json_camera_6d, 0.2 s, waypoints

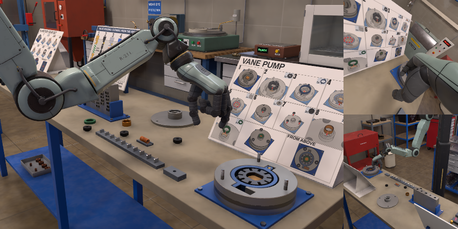R 102 17 907, 2 95 32, 92 11 -39, 32, tips 19 21 149, 20 91 150, 7 53 89, -14 48 80. Base. Camera 430, 0 -95 -31
{"arm": {"position": [0.102, 0.017, 0.907], "rotation": [0.402, -0.295, 0.867, 0.915, 0.113, -0.387], "gripper": 0.032, "thumb": [0.019, 0.021, 0.149], "index": [0.020, 0.091, 0.150], "middle": [0.007, 0.053, 0.089], "ring": [-0.014, 0.048, 0.080]}, "base": [0.000, 0.000, 0.000]}

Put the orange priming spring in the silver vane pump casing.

{"arm": {"position": [0.061, 0.014, 0.941], "rotation": [0.488, -0.277, 0.828, 0.873, 0.147, -0.466], "gripper": 0.032, "thumb": [0.019, 0.021, 0.149], "index": [0.019, 0.092, 0.150], "middle": [0.007, 0.053, 0.089], "ring": [-0.014, 0.048, 0.080]}, "base": [0.000, 0.000, 0.000]}
